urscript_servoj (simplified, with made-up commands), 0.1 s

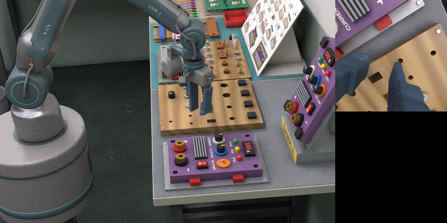R joints 20 23 109 1 48 -46, 499 -171 896, -1 2 -100, -42 91 2, 31. Torso joints 87. Base. Camera 1 -1546 1827, 24 81 -54, 94 -33 -7
servoj([0.3560, 0.4098, 1.9027, 0.0166, 0.8435, -0.8049])
rq_move(168)
set_torso([0.087])
set_base([0.000, 0.000, 0.0000])

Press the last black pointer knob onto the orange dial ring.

servoj([0.2924, 0.3871, 1.9478, 0.0420, 0.8137, -0.4191])
set_base([0.000, 0.000, -0.0001])
